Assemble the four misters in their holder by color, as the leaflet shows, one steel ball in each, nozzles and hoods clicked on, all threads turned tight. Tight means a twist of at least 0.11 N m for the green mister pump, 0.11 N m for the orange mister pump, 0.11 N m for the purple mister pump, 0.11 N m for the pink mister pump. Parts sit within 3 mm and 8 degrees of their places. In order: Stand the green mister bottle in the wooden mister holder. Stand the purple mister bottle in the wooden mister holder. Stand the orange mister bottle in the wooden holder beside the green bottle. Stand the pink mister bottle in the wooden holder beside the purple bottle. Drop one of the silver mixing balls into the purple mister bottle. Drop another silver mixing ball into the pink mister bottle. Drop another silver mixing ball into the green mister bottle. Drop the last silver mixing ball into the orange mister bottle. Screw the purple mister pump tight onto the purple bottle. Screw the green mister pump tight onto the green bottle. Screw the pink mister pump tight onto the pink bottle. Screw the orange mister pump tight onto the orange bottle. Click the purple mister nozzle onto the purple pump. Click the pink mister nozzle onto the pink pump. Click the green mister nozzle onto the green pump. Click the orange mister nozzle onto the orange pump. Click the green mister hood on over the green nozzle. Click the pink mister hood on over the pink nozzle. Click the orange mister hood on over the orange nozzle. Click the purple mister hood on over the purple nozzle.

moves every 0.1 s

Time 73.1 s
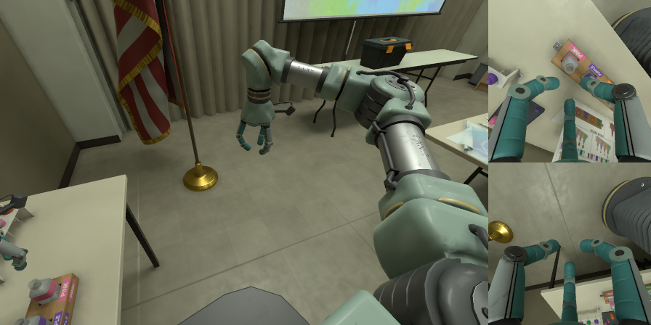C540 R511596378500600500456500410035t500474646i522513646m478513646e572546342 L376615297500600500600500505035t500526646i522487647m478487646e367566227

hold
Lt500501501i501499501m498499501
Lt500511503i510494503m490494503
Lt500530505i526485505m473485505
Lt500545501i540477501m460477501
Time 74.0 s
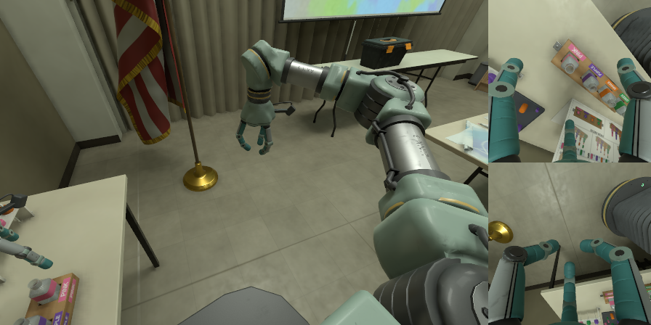C540 R511596378500600500456500410035t500474646i522513646m478513646e572546342 L376616297500600500600500505142t500581647i570460648m431460647e367566227

hold
hold
L500489498500497500500t500491500i495502500m505503500
L500476498500493500500t500487500i490506500m511506500
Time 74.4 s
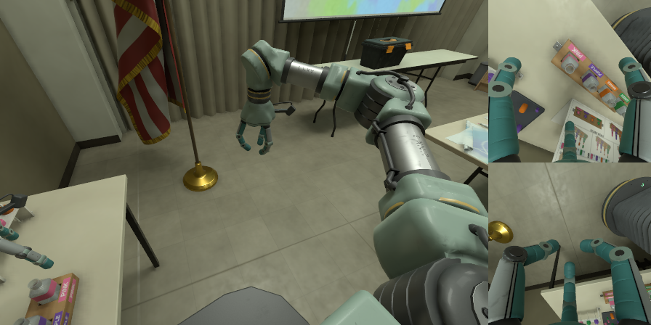C540 R511596378500600500456500410035t500474646i522513646m478513646e572546342 L376615297500600500600500506142t500580647i569460647m430460647e367566227

L500454499500486500500t500489500i490505500m510506500e501478508
Re497501501 L500436497500480500500t500492499i491505499m509505499e501463507
L500424490500475500500t500494500i491505500m510505500e500452500
L498423477500473500500t500495500i491505500m510506500e498451490
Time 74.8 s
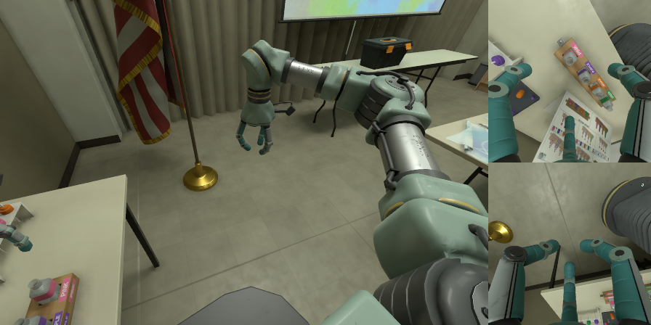C540 R511596378500600500456500410035t500474646i522513646m478513646e572546342 L376598296500600500597500524115t500566647i556467647m444468647e367556228

L495439455500473500500t500495500i490506500m511506500e493466470
L492460435500473499500t500493500i491506500m510506500e489485450
L489482420500473499500t500492500i491506500m510506500e487502434
R499498498 L488497414500472499500t500492500i490506499m510506497
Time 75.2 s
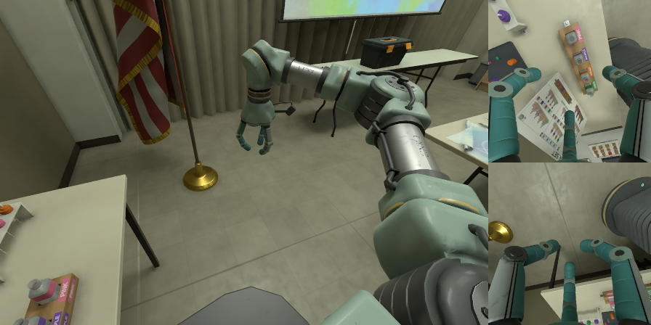C540 R511596378500600500456500410035t500474646i522513646m478513646e572546342 L374582279500600500585500553091t500558647i545474647m456475647e364548213

L488505412500472500500t500492500i490506496m510506494
L489509413499472500500t500492500i489506491m510506490
L489509413499473500500t500492500i488506487m511506489
L490509413499473499500t500488495i490505490m510506492
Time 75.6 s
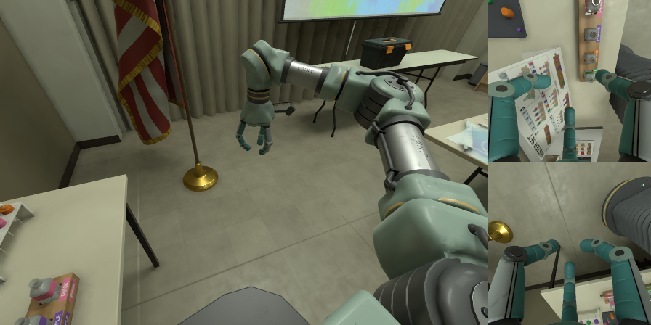C540 R511596378500600500456500410035t500474646i522513646m478513646e572546343 L370584251500600500564500576063t500548647i531482638m470483637e363552186

L490509413500473500500t500488491i491505494m509505496
L490509413500473500500t500488488i491505498m508505498
L489509413500473500500t500488490i489507499m510506499
L489508413499474500500t500491495m505503500
